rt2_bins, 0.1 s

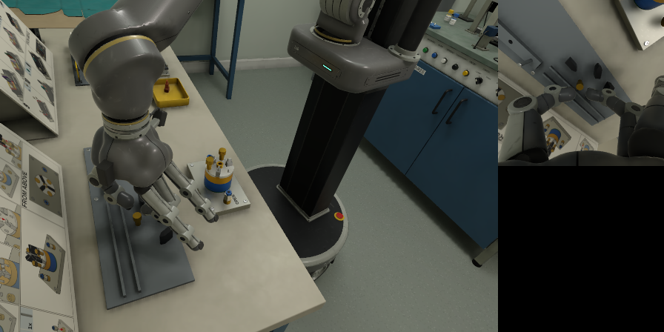R 734 230 898, -1 0 -100, -60 80 0, 16, tips 0 -21 158, 30 125 157, 0 18 160, -30 124 157. Base. Camera 841 601 1357, -51 -55 -66, -81 56 16

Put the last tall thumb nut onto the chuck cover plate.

0 128 128 128 128 128 128 229 128 128 128 128 128 128 128 128 128 128 128 128 128 128 128
